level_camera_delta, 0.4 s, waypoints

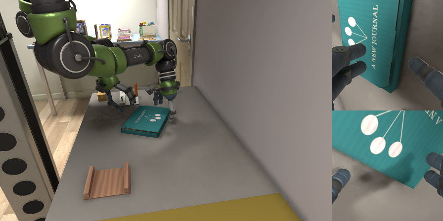R -15 398 750, -15 95 28, -44 -32 84, 90, tips 0 -54 146, 12 53 147, -12 52 147. L -170 383 774, 58 80 -16, -77 60 21, 49, tips 0 33 146, 12 -33 147, -12 -33 147. Base. Camera 453, -1 47 88, 100 1 0

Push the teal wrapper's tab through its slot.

R477439459524519510501t500500500i500500500m500500500 L474461525496500484499t500499500i500502500m500501500 B500500500
